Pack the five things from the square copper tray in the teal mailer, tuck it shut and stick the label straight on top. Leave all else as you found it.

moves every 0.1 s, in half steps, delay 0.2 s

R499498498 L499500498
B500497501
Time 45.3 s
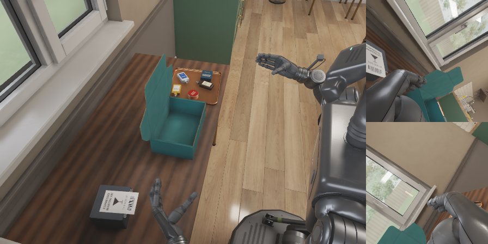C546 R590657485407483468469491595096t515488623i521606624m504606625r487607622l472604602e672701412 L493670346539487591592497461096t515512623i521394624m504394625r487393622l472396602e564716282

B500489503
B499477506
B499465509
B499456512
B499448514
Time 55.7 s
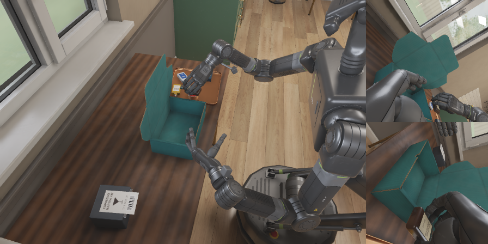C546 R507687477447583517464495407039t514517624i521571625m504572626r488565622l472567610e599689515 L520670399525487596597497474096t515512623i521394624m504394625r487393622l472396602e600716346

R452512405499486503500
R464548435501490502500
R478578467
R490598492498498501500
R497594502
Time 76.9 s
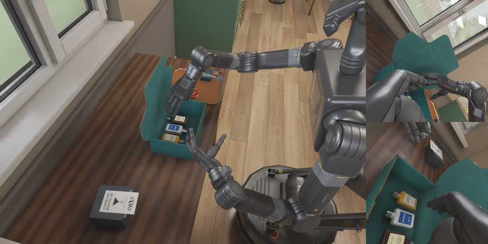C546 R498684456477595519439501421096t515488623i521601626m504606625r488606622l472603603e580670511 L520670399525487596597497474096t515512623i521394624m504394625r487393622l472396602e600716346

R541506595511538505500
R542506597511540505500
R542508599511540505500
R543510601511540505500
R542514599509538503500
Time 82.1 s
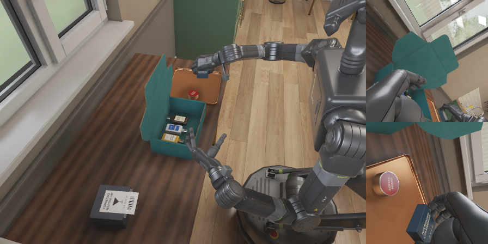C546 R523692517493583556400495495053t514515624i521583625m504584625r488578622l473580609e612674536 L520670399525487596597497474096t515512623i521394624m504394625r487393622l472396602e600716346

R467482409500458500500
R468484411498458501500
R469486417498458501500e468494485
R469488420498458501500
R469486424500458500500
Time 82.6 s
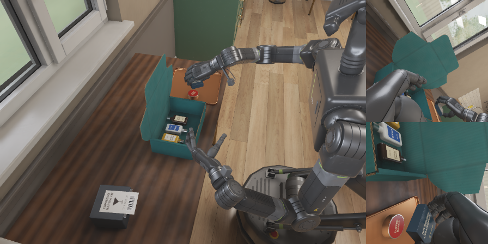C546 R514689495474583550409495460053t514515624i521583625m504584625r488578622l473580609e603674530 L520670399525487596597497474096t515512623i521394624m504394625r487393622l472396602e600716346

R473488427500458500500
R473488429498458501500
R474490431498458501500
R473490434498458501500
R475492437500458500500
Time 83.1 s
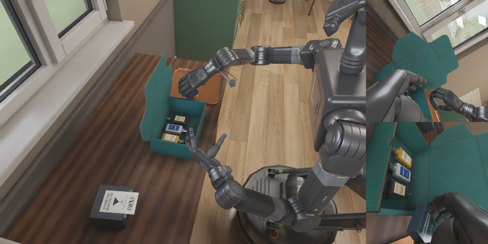C546 R505686476458583537429495430053t514515624i521583625m504584625r488578622l473580609e595673526 L520670399525487596597497474096t515512623i521394624m504394625r487393622l472396602e600716346

R476492442500458500500t501513499
R476496442498458501500
R475504444498460501500
R477528451498462501500
R478550459500466500500
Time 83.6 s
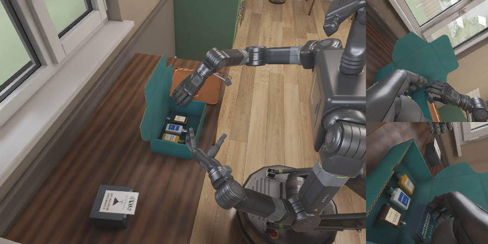C546 R498686460448583519459495409053t515515625i521583625m504584625r488578622l473580609e587670520 L520670399525487596597497474096t515512623i521394624m504394625r487393622l472396602e600716346

R485574481500480500500
R492584496
R499574506
R502550503
R501524502
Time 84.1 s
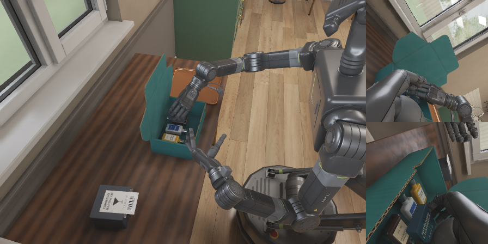C546 R494703455445583511474495404053t515515625i521583625m504584625r488578622l473580609e588677516 L520670399525487596597497474096t515512623i521394624m504394625r487393622l472396602e600716346

R503508501
hold
hold
hold
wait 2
R501498502
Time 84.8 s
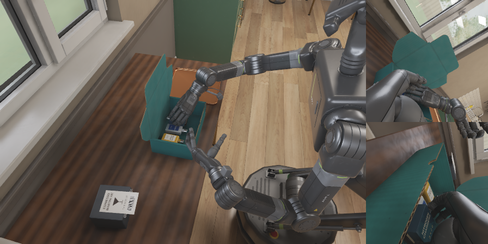C546 R494707455445583511473495404053t515515625i521583625m504584625r488578622l473580609e589678516 L520670399525487596597497474096t515512623i521394624m504394625r487393622l472396602e600716346

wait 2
R501494502t501507499i500496500m500497500
R501488502t499500500i500499500m500499500
R502472499t500499500i500501500m500501500r500501500l500501500
R501454494t500499500i500502500m500502500r500502500l500502500
R503438491t500499500i500503500m500503500r500503500l500503500
R507430493501502502500t500498500i500503500m500503500r500504500l500504500
R518426512500510500500t500490500i500508500m500508500r500512500l501508500
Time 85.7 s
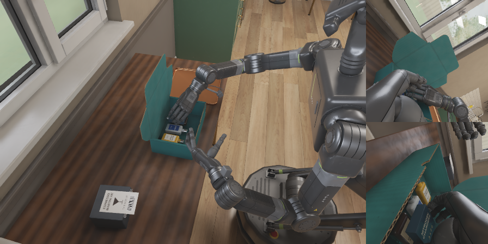C546 R494701455445583511473495404057t515513625i521585625m504585625r488579622l472581609e587675516 L520670399525487596597497474096t515512623i521394624m504394625r487393622l472396602e600716346

R529428536500518500500t500485500i500512500m500513500r500516500l500511498
R539452563500528500500t500482499i500515499m500516500r500518499l500512496e531480547
R543480580500532500500t500484498i500512499m500512500r500516499l499514494
R544500593500536500500i500507499
R542506592500536500500
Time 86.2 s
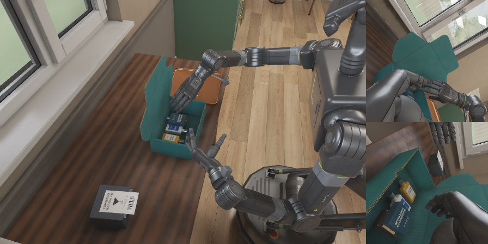C546 R500686463447583519460495409092t515495624i521601625m504602625r488600622l472596606e592670525 L520670399525487596597497474096t515512623i521394624m504394625r487393622l472396602e600716346

R540510593500536500500m500501500
R535514589500536500500
R530532586502536499500
R527548578502534499500
R524554566500530500500
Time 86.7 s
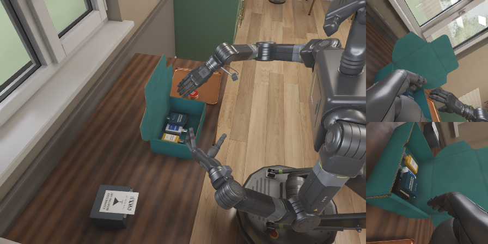C546 R510689487455583534433494426096t515488623i521606624m504606625r487607621l472603603e607672535 L520670399525487596597497474096t515512623i521394624m504394625r487393622l472396602e600716346

R519546550500522500500
R510526527500514500500
R507510510
hold
hold
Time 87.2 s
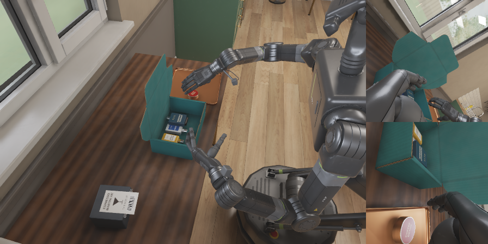C546 R515699500463583542420494441096t515488623i521606624m504606625r487607621l472603603e615675537 L520670399525487596597497474096t515512623i521394624m504394625r487393622l472396602e600716346

hold
hold
hold
R501498497
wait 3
R496522505t500511502i500495501m500495500r500494500l500495503
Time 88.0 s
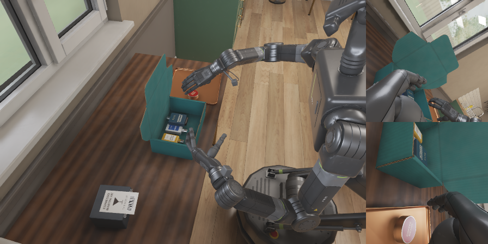C546 R515699500463583542420495440096t515488623i521606624m504606625r487607621l472603603e615675537 L520670399525487596597497474096t515512623i521394624m504394625r487393622l472396602e600716346

R492544513t500516502i500489501m500489500r500488500l500491505
R492554513t500515501i500488501m500488500r500487500l501490505
R495542511t500511500i500488500m500488500r500487500l501490503
R499532506t500510500i500489500m500488500r500487500l500490502
R499520503t500512500i500489500m500488500r500488500l500488500
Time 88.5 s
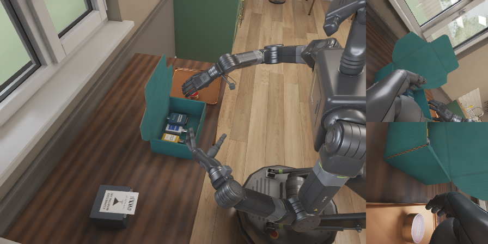C546 R513709502463583542420495441072t515505625i521591626m504593625r488592621l473590609e616678535 L520670399525487596597497474096t515512623i521394624m504394625r487393622l472396602e600716346

R500510500t500512500i500489500m500488500r500488500
Rt500504500r500496500l499499498
Ri500499500m500501500r500498500l499502499
Rt501508498i500497499m500502499
R502492499t502514498i500496499m500500499
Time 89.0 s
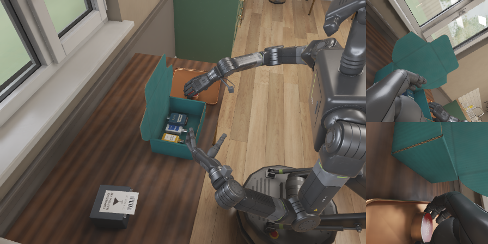C546 R513712502463583542420495440052t514513625i521580626m504580626r488578621l472580609e617679535 L520670399525487596597497474096t515512623i521394624m504394625r487393622l472396602e600716346

R502480499t502512498i500494499
R501456494t501512498i499489499m500494499r500497500l500496500
R501438490
R500426481r500497500
R498428475t501513498
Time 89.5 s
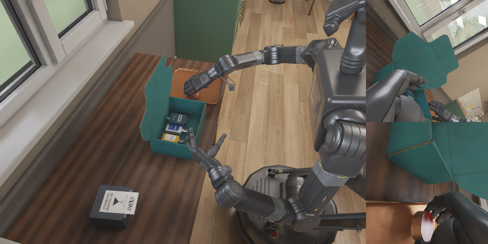C546 R513705502463583542420495440049t515516624i521581625m504580625r488576621l472577609e615677536 L520670399525487596597497474096t515512623i521394624m504394625r487393622l472396602e600716346

R500450481
hold
hold
hold
hold
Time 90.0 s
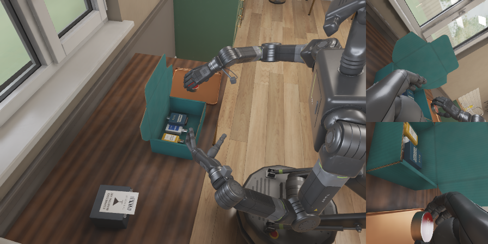C546 R513695498463583542420495440049t515516624i521581625m504580625r488574621l472576609e611674535 L520670399525487596597497474096t515512623i521394624m504394625r487393622l472396602e600716346

R490484473500496500500
R475472444500490500500e452492479
R464462416500484500500
R462462406502480499500t500513498i500490499m501496500
R462466398500476500500
R463472397501472502500
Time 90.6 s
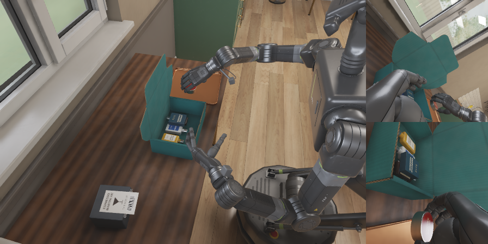C546 R507690487460583539425495434049t515516624i521581625m504580625r488574621l472576609e600673529 L520670399525487596597497474096t515512623i521394624m504394625r487393622l472396602e600716346

R465482396498466501500
R467486395498462501500
R467492395500462500500
R468492394501464502500
R467496392498464501500
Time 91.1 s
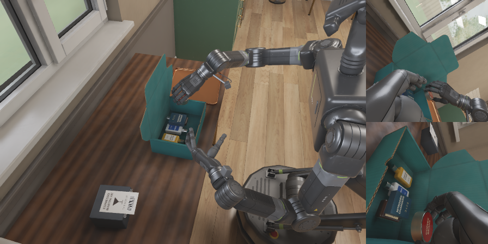C546 R497686460451583527446495416049t515516624i521581625m504580625r488574621l472576609e584671516 L520670399525487596597497474096t515512623i521394624m504394625r487393622l472396602e600716346

R471504397498466501500
R472530413498472501500
R477558436500480500500
R484580465
R491582487
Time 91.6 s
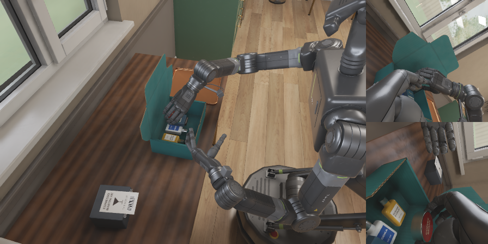C546 R489689435446583513471495405049t515516624i521581625m504580625r488574621l472576609e575671501 L520670399525487596597497474096t515512623i521394624m504394625r487393622l472396602e600716346

R497568499
R501548502
R503524501
hold
R503498501
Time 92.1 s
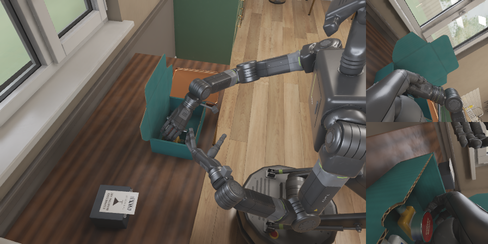C546 R486706431445583511473495404049t515516624i521581625m504580625r488574621l472576609e577677498 L520670399525487596597497474096t515512623i521394624m504394625r487393622l472396602e600716346

hold
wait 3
R502496503
hold
hold
hold
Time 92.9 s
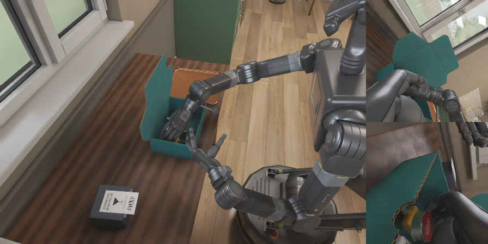C546 R487707432445583511473495404049t515516624i521581625m504580625r488574621l472576609e577677498 L520670399525487596597497474096t515512623i521394624m504394625r487393622l472396602e600716346

R501494502t501507500i500495500m500498500 L499494506496496505500
R501488502t500499500i500499500m500499500 L496490508494494509500
R502472503i500501500m500501500r500501500l500501500 L492484510489490512500
R504456507t500499500i500502500m500502500r500502500l500502500 L491482511486488514500
R509438511497500502500t500499500i500503500m500503500r500503500l500503500 L490480514485486517500
R514428514493504500500t500498500i500503500m500503500r500504500l500504500 L490482514487486516500
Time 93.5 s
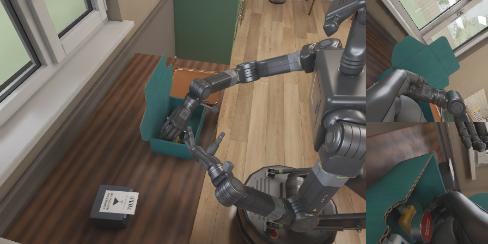C546 R487702432445583511473495404053t515514624i521583625m504581625r488575621l472577609e576675499 L518669401520495598598502480096t515512623i521394624m504394625r487393622l472396602e598716346

R517428522483512499500t500491500i500508500m500508500r500513500l500512500 L490484514487488516500
R516436528476520499500t500486500i500512500m500513500r500518500l500517498e516498535 L490482514487488516500
R516452532470524498500t500483500i500515500m500516500r500520500l500516495 L490482514485486517500
R514462529468524499500t501483499i499511500m500516500r500517500l501511495 L489482517485486517500
R515472526466524499500t501488499i499507499r500509500 L490482514487486516500
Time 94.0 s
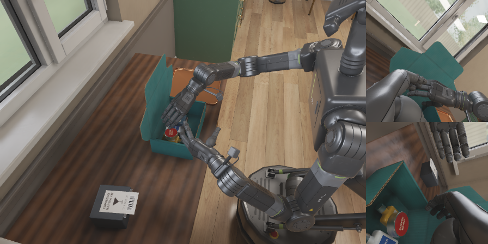C546 R490687437446584504462481409082t514500625i522597626m504596626r488595622l472595607e579674506 L515665404508509599598515490096t515512623i521394624m504394625r487393622l472396602e595716346

R512478526468524499500i500504499r500506500l499507496 L490484514487488516500
R512482526468522499500 L490484514487488516500
R511484524468522499500 L488484515485486517500e485494495
R511486524468524499500 L491482515485486517500e485490484
R511488524468524499500 L491482515487488516500e483492489
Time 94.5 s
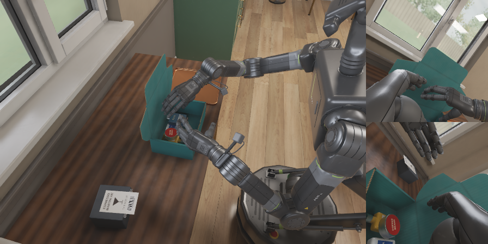C546 R493681443447584491445457428096t516488623i521606624m504606626r487607622l472601604e587681510 L511662408495522597596528499096t515512623i521394624m504394625r487393622l472396602e591715347

R513488523468524499500 L490484514487488516500
R511490524468524499500 L488484515487486516500
R510490522468524499500 L491484515487486516500
R512492521468524499500 L491484515486486514500
R512490521468524499500 L491486515484488515500
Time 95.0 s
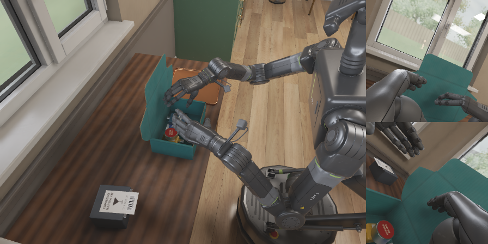C546 R495679449444580479432441456096t516488623i521606624m504606626r487607622l472601604e595691509 L507659411480531593591542506096t515512623i521394624m504394625r487393622l472396602e587714349

R513490523468524499500 L489484517485488517500e482494505
R510490522468524499500 L489484517485486517500e482492495
R510492522468524499500 L488484515487486516500e482494502
R512492521468524499500 L489484517487486516500e486496514
R513492523467524498500 L489486517487488516500e483496511
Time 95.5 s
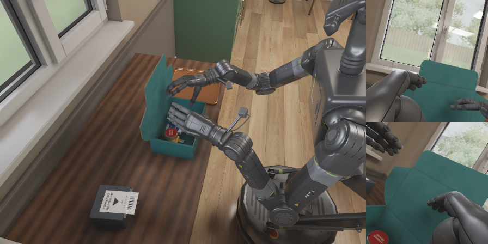C546 R497677454439573470426434488096t516488623i521606624m504606626r487607622l472601604e603701502 L504656415465539585583555509096t515512623i521394624m504394625r487393622l472396602e583712350

R513490523468524499500e522530457 L490484518485488517500e479492502
R510492522468524499500e520520475 L489486517485486517500e483494507
R510492522468524499500e518512491 L489486517487486516500e486496519
R510490522468524499500e514508500 L490486518487488516500e486494514
R511490524470524498500e513506498 L489486519487488516500e480492506
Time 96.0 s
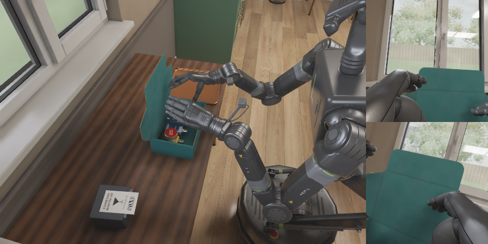C546 R500675459433564463426436523096t516488623i521606624m504606626r487607622l472601604e608707494 L500653419449543575573567511096t515512623i521394624m504394625r487393622l472396602e579711353

R510490522470524498500e512504500 L488486518485486517500e481490508
R510490522468524499500e510504501 L488486518485486517500e481490508
R510492522468524499500e507502503 L487486520487488516500e478490507
R509490525468524499500e504504495 L485486522487488516500e479490512
R509490525467524498500e501504490 L485488522487488516500e479490512
